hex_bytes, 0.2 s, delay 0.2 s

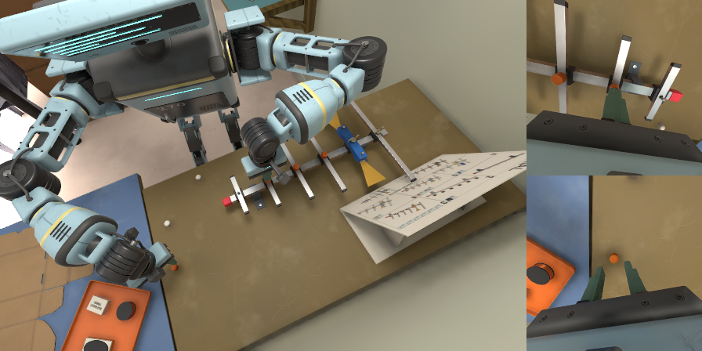R -351 714 42, 0 100 0, 72 0 69, 36. L -48 654 295, 0 100 -1, -92 0 -39, 0. Base. Camera 779, -8 91 41, 100 9 0

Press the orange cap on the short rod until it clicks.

800800800800800800AD37FF80283C800800800FFF800800800
